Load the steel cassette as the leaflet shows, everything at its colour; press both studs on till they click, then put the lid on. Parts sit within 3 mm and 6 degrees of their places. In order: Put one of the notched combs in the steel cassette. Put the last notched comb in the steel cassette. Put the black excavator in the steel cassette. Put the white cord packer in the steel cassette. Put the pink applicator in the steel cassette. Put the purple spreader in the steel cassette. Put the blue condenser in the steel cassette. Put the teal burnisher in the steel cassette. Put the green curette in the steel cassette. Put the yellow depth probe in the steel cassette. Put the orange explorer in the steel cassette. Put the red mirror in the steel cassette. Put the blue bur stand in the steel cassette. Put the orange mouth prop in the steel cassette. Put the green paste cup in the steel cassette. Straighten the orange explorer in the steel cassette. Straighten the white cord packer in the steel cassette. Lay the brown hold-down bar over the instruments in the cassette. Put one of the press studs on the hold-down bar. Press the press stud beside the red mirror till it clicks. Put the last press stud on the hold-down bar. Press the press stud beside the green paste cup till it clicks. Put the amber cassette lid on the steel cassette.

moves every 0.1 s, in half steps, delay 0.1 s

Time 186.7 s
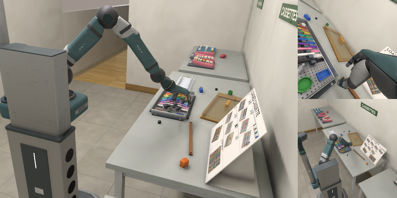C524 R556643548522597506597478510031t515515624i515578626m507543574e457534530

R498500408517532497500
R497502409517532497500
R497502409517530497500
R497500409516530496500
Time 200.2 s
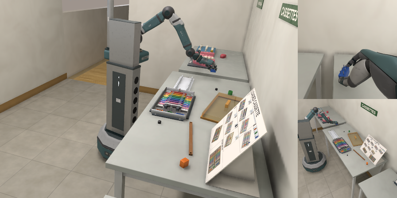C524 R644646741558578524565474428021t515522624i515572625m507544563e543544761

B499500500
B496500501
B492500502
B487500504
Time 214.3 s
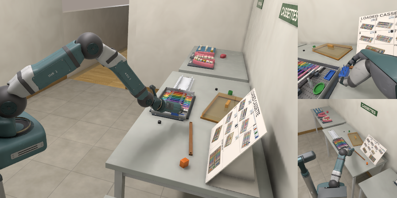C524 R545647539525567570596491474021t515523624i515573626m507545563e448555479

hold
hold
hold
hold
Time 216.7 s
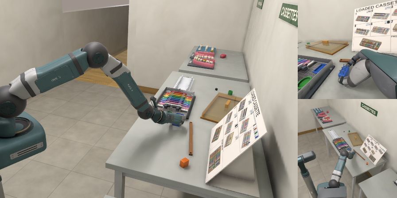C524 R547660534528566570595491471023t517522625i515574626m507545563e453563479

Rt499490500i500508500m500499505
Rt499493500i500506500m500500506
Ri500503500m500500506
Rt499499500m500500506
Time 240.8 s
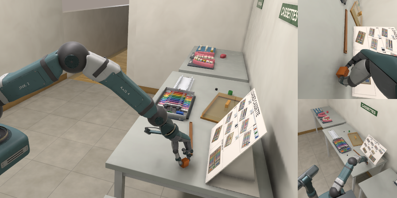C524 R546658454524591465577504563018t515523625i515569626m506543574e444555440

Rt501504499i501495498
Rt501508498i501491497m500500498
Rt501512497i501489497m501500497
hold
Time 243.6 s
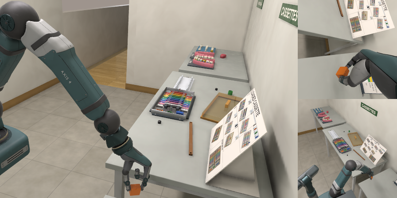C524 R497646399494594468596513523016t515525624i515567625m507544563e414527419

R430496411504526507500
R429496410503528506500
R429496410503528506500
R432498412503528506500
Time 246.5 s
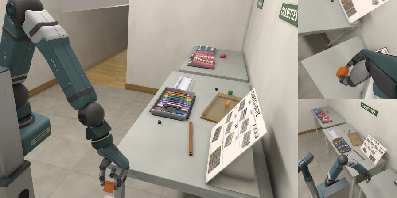C524 R480645405477595479597521490016t515525624i515567625m507544563e412523445

B553501518
R499500499 B543501515
B532501512
B518500505
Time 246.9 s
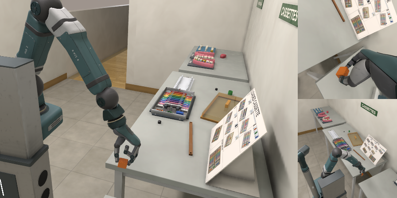C524 R487645433478595477598521496016t515525624i515567625m507544563e417523469

B508500500
B505500498
B511500497
B519500496
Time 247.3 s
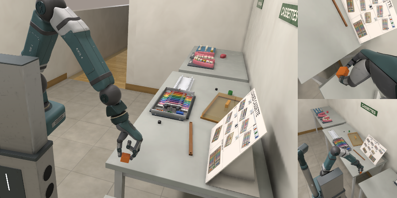C524 R488645439479595477598521497016t515525624i515567625m507544563e418523475

B527500495
B533500493
R500500500 B539500491
B544500490
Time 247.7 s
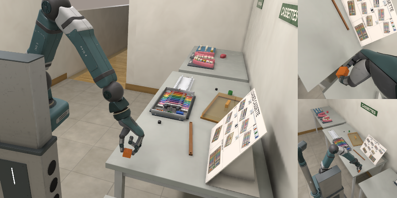C524 R490645448478595477598521496016t515525624i515567625m507544563e420523484

B550500489
B555500488
B560499487
B564499486
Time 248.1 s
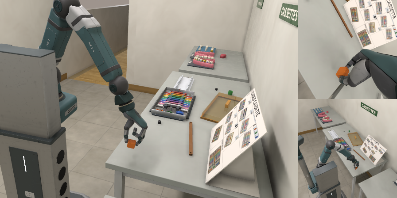C524 R493645464478595478597521493016t515525624i515567625m507544563e424523503

B568499486
B571499486
B573499485
B574499485
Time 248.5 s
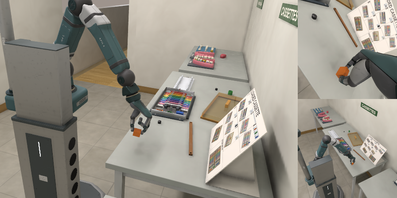C524 R498645487477595479597521489016t515525624i515567625m507544563e431523529

B575499485
B576499485
B576499485
B575499485
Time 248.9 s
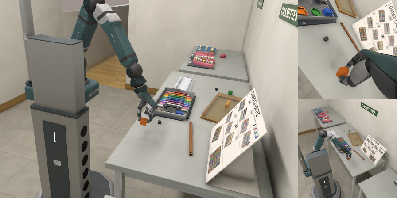C524 R506645513476595480596521484016t515525624i515567625m507544563e440523557

B574499485
B571499485
B568499486
B565499487
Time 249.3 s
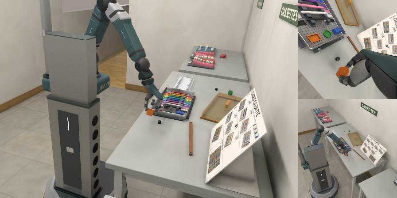C524 R514645538475595481596521480016t515525624i515567625m507544563e450523584

B561499488
B557499488
B552499490
B547499491
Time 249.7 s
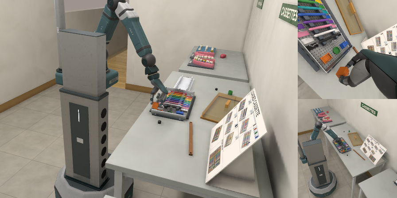C524 R521645558474595482595521476016t515525624i515567625m507544563e460523607

B540500493
B534500494
B528500495
B521500495
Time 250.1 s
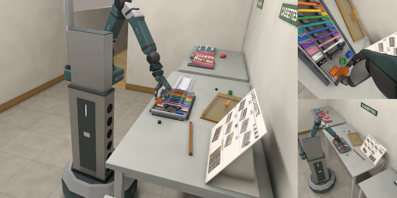C524 R527645572474595482594521474016t515525624i515567625m507544563e467523622

B514500497
B507500498
hold
hold
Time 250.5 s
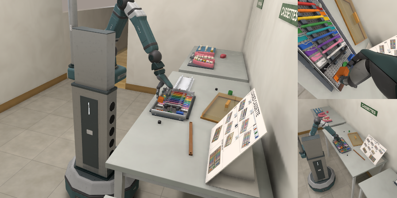C524 R529645577474595483594521473016t515525624i515567625m507544563e469523628

hold
hold
R500502497
R497510486
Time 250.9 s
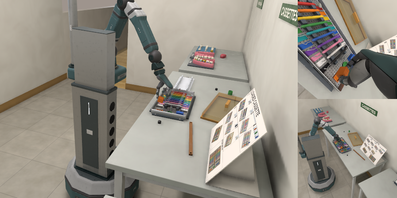C524 R529645577474595483594521473016t515525624i515567625m507544563e469523628

R496518473499502501500
R494522466
R493522467499502501500
R494522480497500500500
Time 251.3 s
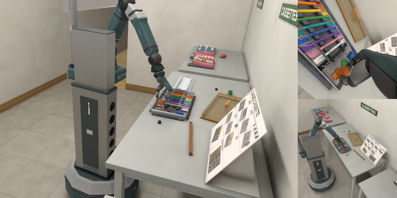C524 R528648572473595482594522472016t515525624i515567625m507544563e471525625

R497522492
R499522499
R500520500
R500514500
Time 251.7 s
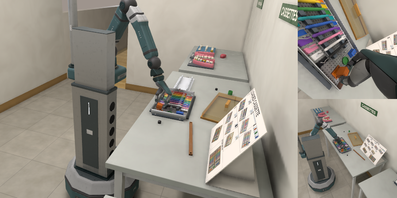C524 R528652570472594481593522472016t515525624i515567625m507544563e474527621

R500510500
R499504496
R500502492500502500500
R503500492
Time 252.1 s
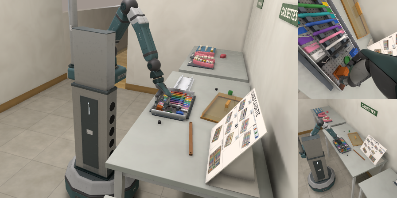C524 R527655569472594481593522472016t515525624i515567625m507544563e475528620

R506500494
R503504500496500496500
R496508504489500489500
R492510509482500482500
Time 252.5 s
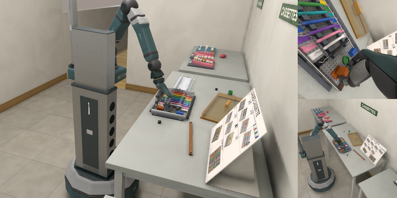C524 R528655568473594481593521471016t515524624i516566625m507544563e475528619

R492510511480498477500
R494508511484498484500
R496504510
hold
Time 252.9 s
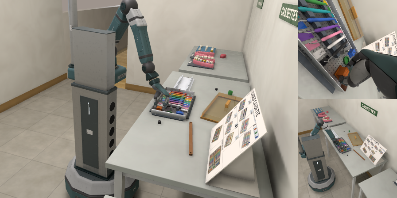C524 R527657570486594469595505470016t515524624i516566625m507544563e475528620

R500500503500500500500
hold
hold
Rt501509498i501492498
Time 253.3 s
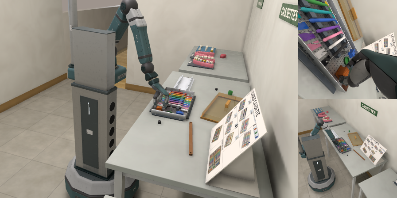C524 R527657570486594468595504471016t515524624i515566625m507544563e475528620

Rt500503500i500497500
Rt500499500i500501500
Rt500497500i500503500
Rt500496500i500503500
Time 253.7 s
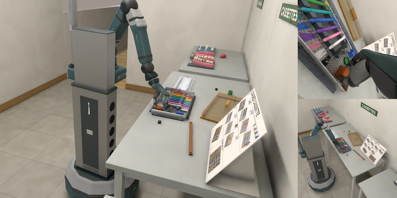C524 R527657571486594468595504471017t515524624i515568626m507544563e475528620

hold
Rt500499500i500503500m500500502
Rm500499506
Rm500498507
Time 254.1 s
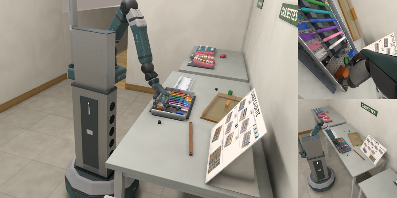C524 R527657571486594468595504471022t515520624i515571626m507544563e475528621

Rm500499507
R500498500m500500505
R500484500m500501504
R501466501t500499500i500501500
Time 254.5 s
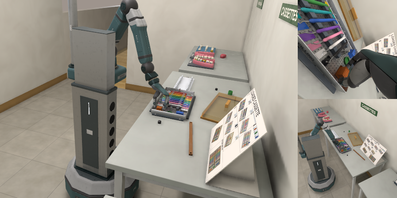C524 R527657571486594468595504471022t515521624i515572625m507543572e475528621

R510444501501500499500
R524432504503500497500i500501500
R555444510507500496500
R586468515508498494500
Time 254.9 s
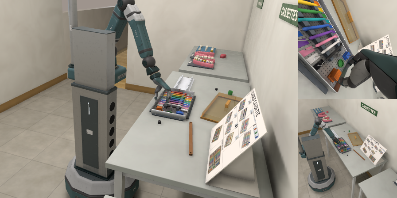C524 R529647571487594469596503471024t515520624i515573625m507544574e469523626

R606488518508496494500
R612496521507496493500
R610498522507496493500
R610500522507498493500
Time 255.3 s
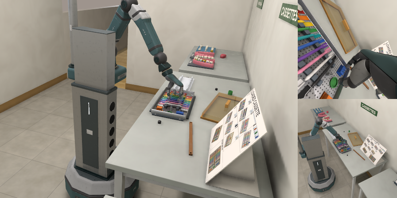C524 R549642574492596475596501473024t515520624i515574625m507544574e476526627

R612500524510498493500
R612500524510500493500
R609500524510500493500
R610500522508500494500
